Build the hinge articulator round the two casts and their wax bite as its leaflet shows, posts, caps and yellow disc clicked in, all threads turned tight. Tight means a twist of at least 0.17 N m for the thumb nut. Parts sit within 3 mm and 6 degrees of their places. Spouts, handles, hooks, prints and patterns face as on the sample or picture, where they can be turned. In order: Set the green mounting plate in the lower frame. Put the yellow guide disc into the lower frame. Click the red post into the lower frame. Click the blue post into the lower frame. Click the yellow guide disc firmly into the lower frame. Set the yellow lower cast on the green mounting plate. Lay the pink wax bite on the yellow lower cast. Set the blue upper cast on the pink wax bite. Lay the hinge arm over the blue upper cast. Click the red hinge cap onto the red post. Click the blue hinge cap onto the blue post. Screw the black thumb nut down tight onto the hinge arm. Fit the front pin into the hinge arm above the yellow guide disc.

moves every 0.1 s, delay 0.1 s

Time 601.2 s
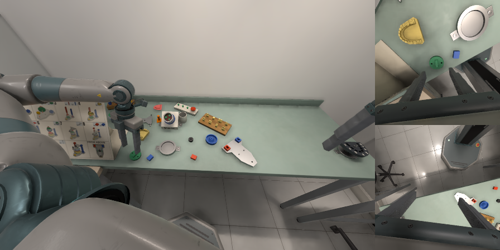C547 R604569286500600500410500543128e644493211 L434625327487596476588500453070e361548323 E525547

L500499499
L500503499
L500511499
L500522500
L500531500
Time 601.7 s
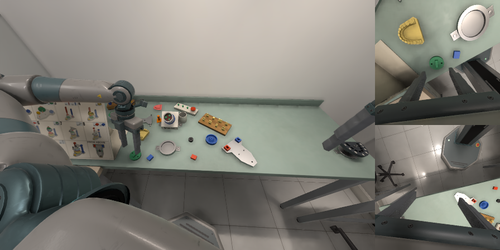C547 R604569286500600500410500543128e644493211 L434627327487596476588500453070e362548323 E525547

L500532500
L500526500
L500517500
hold
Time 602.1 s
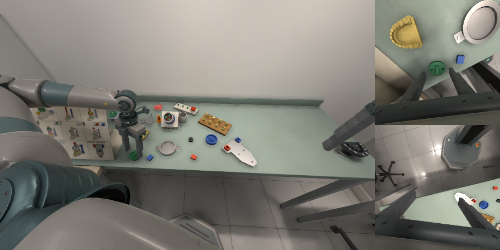C547 R604569286500600500410500543128e644493211 L434637327487596476588500453070e363550325 E525547

hold
hold
hold
L500499499500500500460
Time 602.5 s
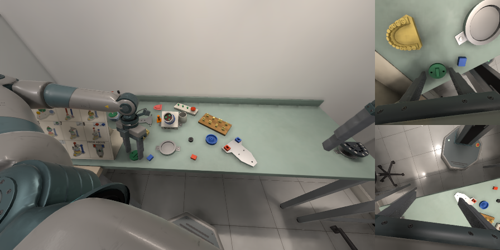C547 R604569286500600500410500543128e644493211 L434638328487596476588500453070e363550325 E525547

L500499499500500500460
L500499499500500500460
L500499499500500500465
hold
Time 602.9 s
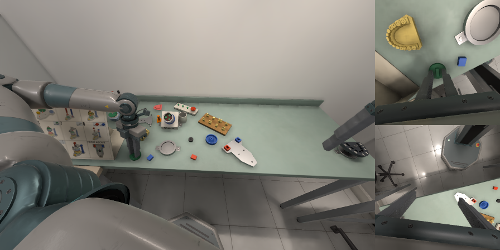C547 R604569286500600500410500543128e644493211 L434638327487596476588500453011e363550325 E525547

hold
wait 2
L500499499500500500540
L500499499500500500540
L500499499500500500540
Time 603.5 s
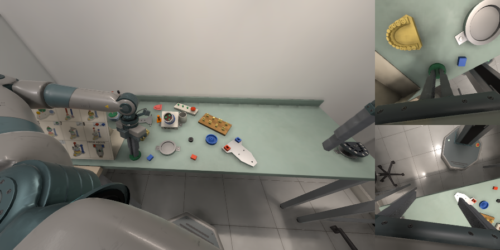C547 R604569286500600500410500543128e644493211 L434638327487596476588500453043e363550325 E525547

L500499499500500500519
hold
hold
L500496499
L500490499
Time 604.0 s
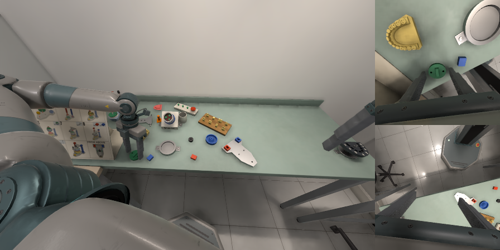C547 R604569286500600500410500543128e644493211 L434638327487596476588500453070e363550325 E525547

L501480499
L501469499
L500466499
L500470499
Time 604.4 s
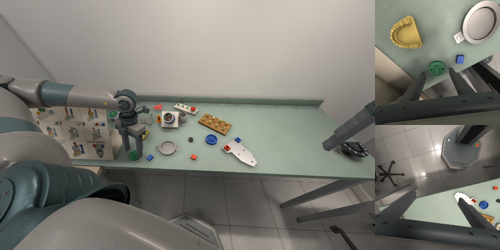C547 R604569286500600500410500543128e644493211 L434631327487596476588500453070e362549324 E525547

L500479499
L500488499
hold
hold
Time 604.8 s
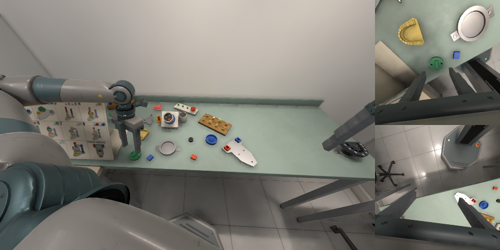C547 R604569286500600500410500543128e644493211 L434625328487596476588500453070e361548323 E525547

hold
L500507499
L500517499
L499527499
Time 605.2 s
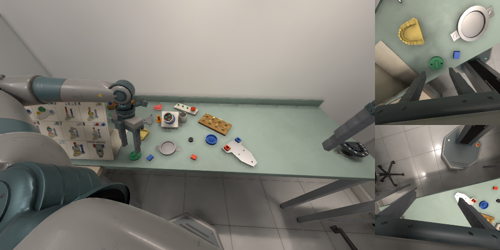C547 R604569286500600500410500543128e644493211 L434627328487596476588500453070e362549323 E525547

L499533499
L499529499
L500522499
L500512499
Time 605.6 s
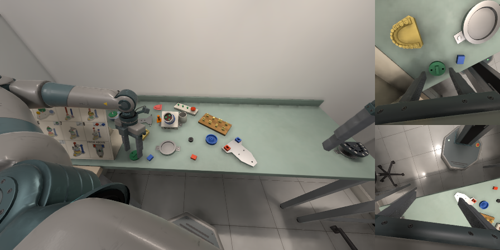C547 R604569286500600500410500543128e644493211 L434636327487596475588500453070e363551325 E525547

hold
L500501499
L500500499
L500500499500500500460
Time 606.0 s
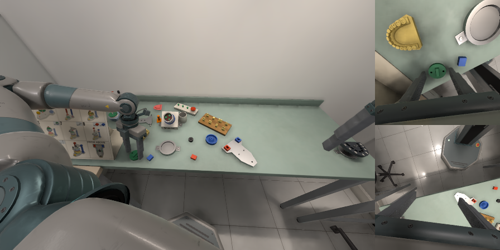C547 R604569286500600500410500543128e644493211 L434638327487596475588500453070e363551325 E525547

L500499499500500500460
L500499499500501500460
L500499499501500500470
hold
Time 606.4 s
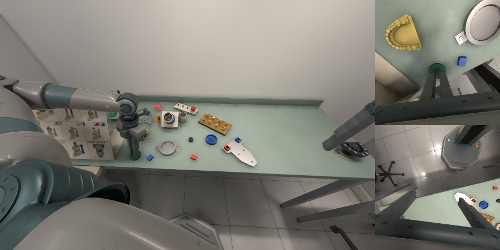C547 R604569286500600500410500543128e644493211 L434638327487596476588500452011e363551325 E525547

hold
L500499499500500500500
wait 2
L500499499500500500540
L500499499500500500540
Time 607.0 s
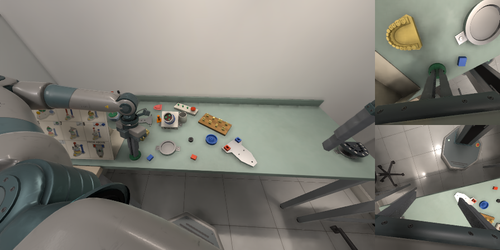C547 R604569286500600500410500543128e644493211 L434638327487596476588500452031e363551325 E525547

L500499499500500500540
L500499499500500500524
hold
hold
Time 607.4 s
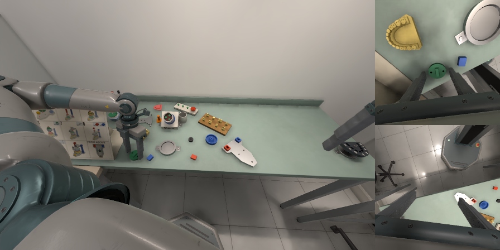C547 R604569286500600500410500543128e644493211 L434638327487596476588500452070e363551325 E525547

L500498499
L500493499
L500485499
L500474499
L500466499
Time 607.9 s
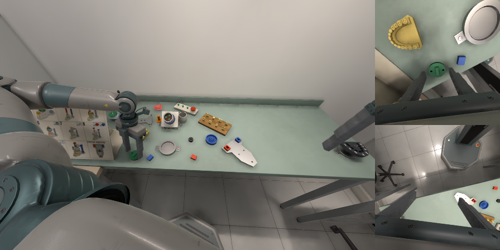C547 R604569286500600500410500543128e644493211 L434634327487596476588500452070e362551324 E525547

L500468499
L500474499
L500484499
hold
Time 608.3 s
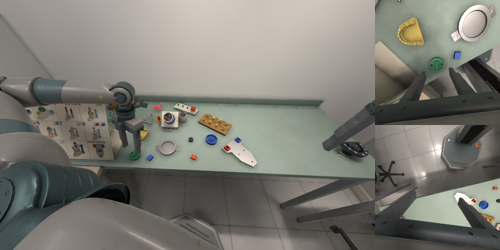C547 R604569286500600500410500543128e644493211 L434625328487596476588500452070e361549323 E525547

hold
hold
hold
L500508499
L500517499
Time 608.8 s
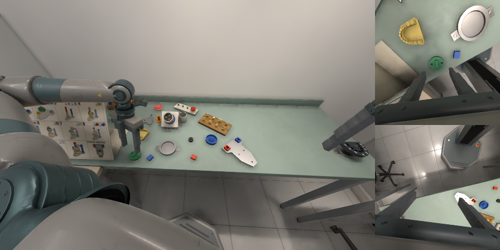C547 R604569286500600500410500543128e644493211 L434625328487596476588500452070e361549323 E525547

L500527499e504502505
L500532499e505503507
L500529499e504502506
L500522499
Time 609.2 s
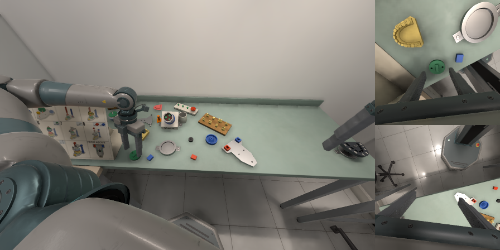C547 R604569286500600500410500543128e644493211 L434635328487596475588500452070e363550325 E525547

L500513499
hold
hold
hold
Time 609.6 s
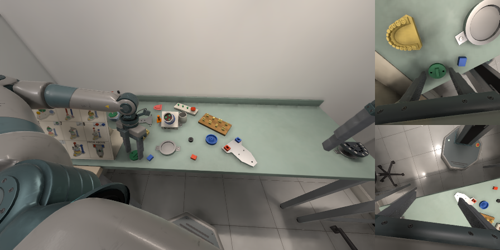C547 R604569286500600500410500543128e644493211 L434638328487596476588500452070e363551325 E525547

hold
L500499499500500499460
L500499499500500499460
L500499499500500500460
L500499499500500500470
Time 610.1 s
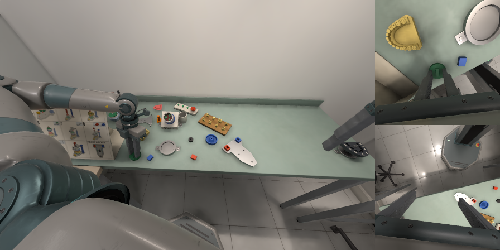C547 R604569286500600500410500543128e644493211 L434638328487596475588499452019e363551325 E525547

hold
hold
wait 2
L500499499501500500540
L500499499501500500540
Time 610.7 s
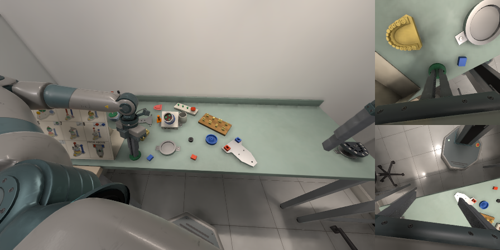C547 R604569286500600500410500543128e644493211 L434638328487596475588499452015e363551325 E525547

L500499499500500500539
hold
hold
hold
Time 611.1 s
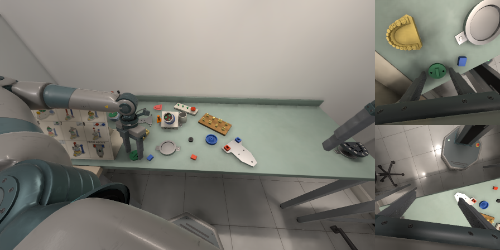C547 R604569286500600500410500543128e644493211 L434638328487596475588499452070e363551325 E525547

L500496499
L500489499
L500479499
L500469499
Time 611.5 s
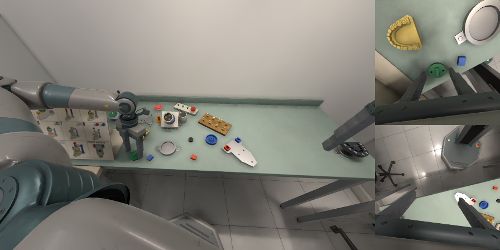C547 R604569286500600500410500543128e644493211 L434636328487596475588499452070e362551324 E525547

L500466499
L500470499
L500479499
L500488499
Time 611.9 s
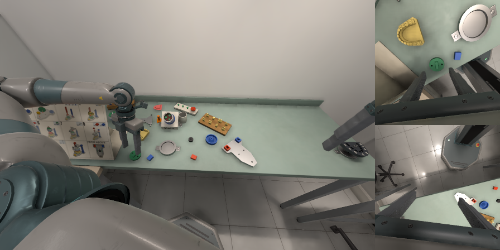C547 R604569286500600500410500543128e644493211 L434626328487596476588499452070e361549323 E525547

hold
hold
hold
L500507499
L500516499
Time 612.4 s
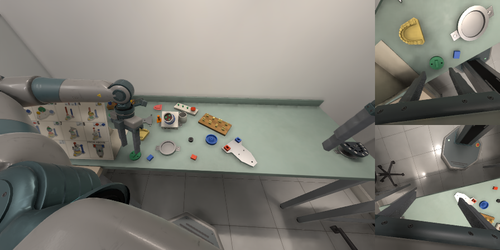C547 R604569286500600500410500543128e644493211 L434625328487596475588500452070e361549322 E525547

L500527499
L500533499
L500530499501500500500
Re500500501 L500522499e505501506
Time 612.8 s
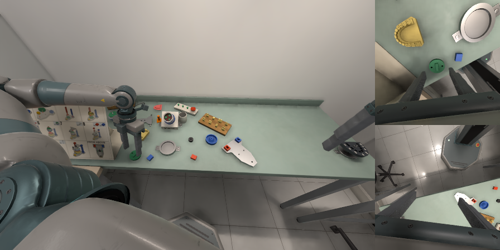C547 R604569286500600500410500543128e644493211 L434633328487596475588500452070e362551324 E525547

L500513499
hold
hold
hold
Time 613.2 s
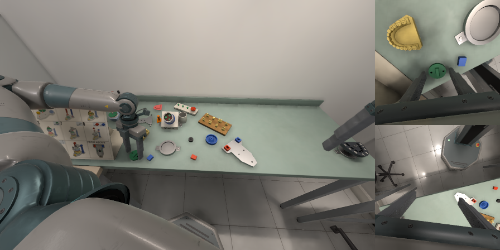C547 R604569286500600500410500543128e644493211 L434638328487596476588500452070e363551325 E525547

L500499499
L500499499500500500460
L500499499500500500460
L500499499500500500460
L500499499500500500466
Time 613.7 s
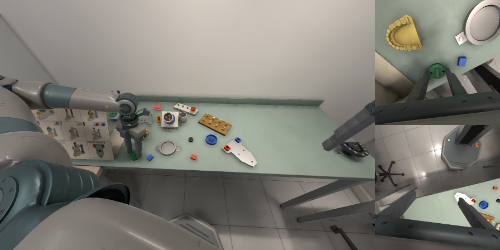C547 R604569286500600500410500543128e644493211 L434638328487596476588500452030e363551325 E525547

hold
hold
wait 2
L500499499500500500540
L500499499500500500540
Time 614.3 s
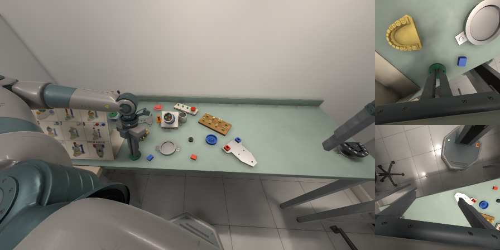C547 R604569286500600500410500543128e644493211 L434638328487596476588500452011e363551325 E525547

L500499499500500500540
L500499499500500500530
hold
hold
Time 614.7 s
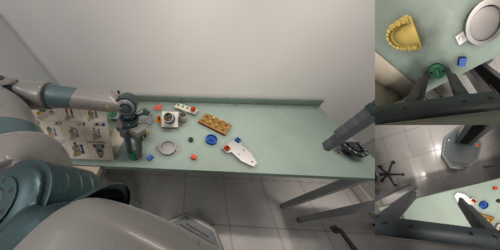C547 R604569286500600500410500543128e644493211 L434638328487596476588500452070e363551325 E525547

L500496499
L500489499
L500479499
L500469499
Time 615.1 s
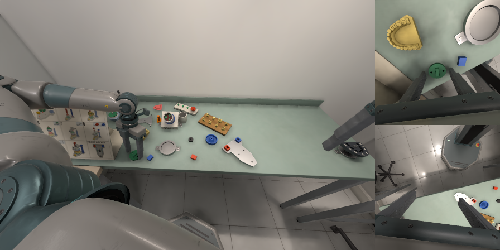C547 R604569286500600500410500543128e644493211 L434636328487596476588500452070e362551324 E525547

L500466499
L500470498
L500479498
hold
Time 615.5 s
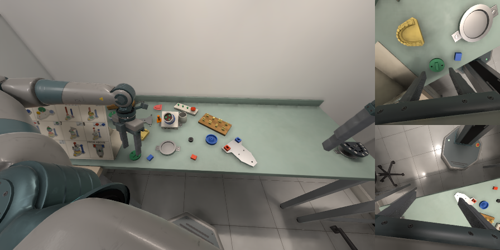C547 R604569286500600500410500543128e644493211 L434627328487596476588500452070e361549323 E525547

hold
L500498499
hold
hold
L499508499
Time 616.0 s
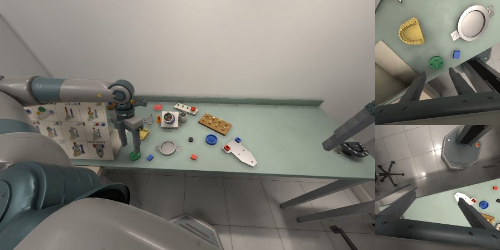C547 R604569286500600500410500543128e644493211 L434625327487596476588500452070e361549323 E525547

L499518499
L499530498
L499536498
L499532498501500500500
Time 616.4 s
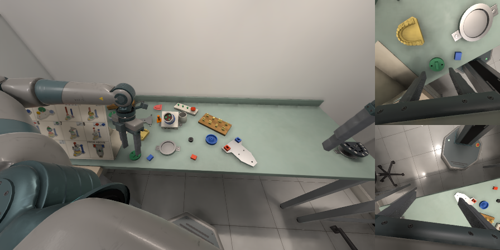C547 R604569286500600500410500543128e644493211 L433633327487596475588500452070e362551324 E525547

L499525498
L500516499
L500511499
L500506499
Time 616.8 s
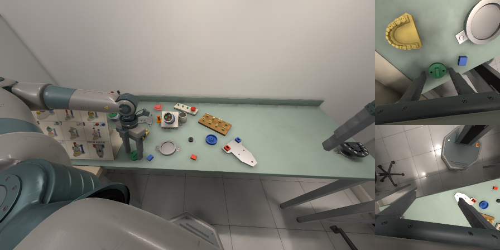C547 R604569286500600500410500543128e644493211 L433640327487596476588500452070e363552325 E525547

hold
hold
hold
L500499499
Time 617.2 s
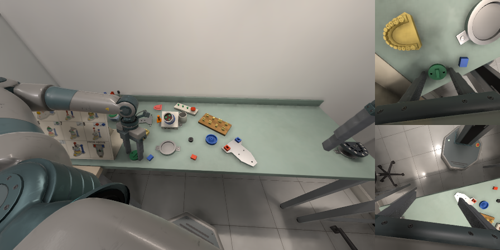C547 R604569286500600500410500543128e644493212 L433640327487596476588500452070e363552325 E525547

L499497498
hold
hold
hold
hold
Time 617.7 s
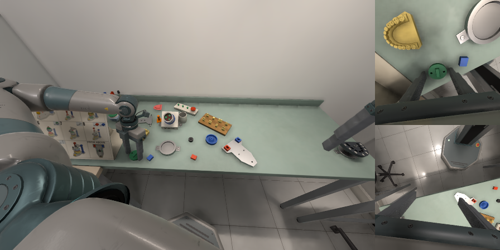C547 R604569286500600500410500543128e644493211 L433640327487596476588500452070e362552324 E525547

L500499499500500500460
L500499499500500500460
L500499499500500500460
L500499499500500500490
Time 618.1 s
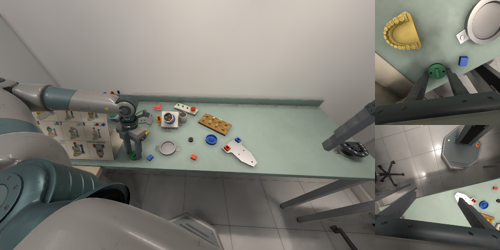C547 R604569286500600500410500543128e644493211 L433640327487596476588500452055e362552324 E525547

L500499499500500500490
L500499499500500500490
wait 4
L501491499e502495501
L503481499500499500500e502492501
L512467499500496500500
L524458499500493500500
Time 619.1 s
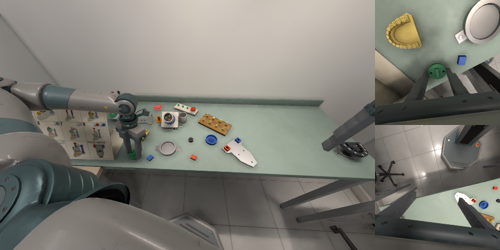C547 R604570286500600500410500543128e644493211 L434636327487596476589500454055e362551324 E525547

L541456500500490500500
L555461500500487501500e542472543
L565470499499485501500e552470549
L570477499499484500500e558470548
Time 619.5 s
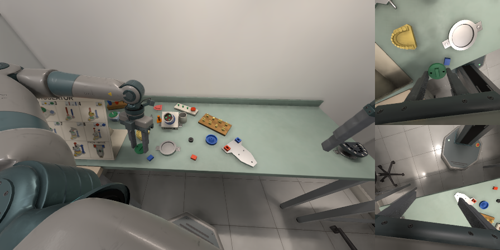C547 R604570286500600500410500543128e644493212 L449623327490596475594501465055e373543336 E525547

L572483499500483499500e562475544
L573487499500482499500e562477540
L574491499500481499500
L575494500500480499500
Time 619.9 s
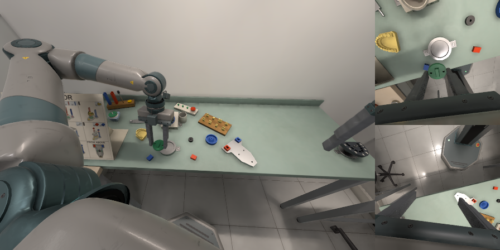C547 R604569286500600500410500543128e644493211 L473618327495596473599501484055e393534349 E525547

L575497500500480499500
L575499500500480499500e566491525
L575501500500480499500e566491521
L575502500500480499500
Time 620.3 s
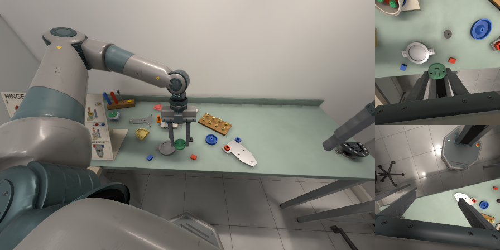C547 R604569286500600500410500543128e644493211 L500617327501596472600501509055e415530358 E525547

L575503501501480499500
L575505501501480499500
L575506501501480498500
L574507501501481498500
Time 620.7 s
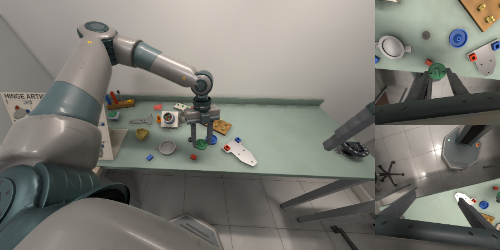C547 R604569286500600500410500543128e644493211 L524619328507596474595501531055e437529362 E525547

L574509502500481498500
L574510502500482499500e566504499
L573512503500483499500e566506496
L572514502501485499500e563509494
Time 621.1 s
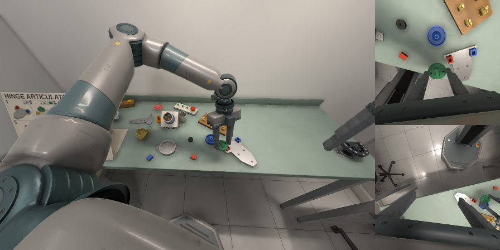C547 R604569286500600500410500543128e644493211 L547622328512596475587502549055e458530362 E525547

L567518502501486499500e560514492
L559520502501488499500
L541521502501492499500
L524520502
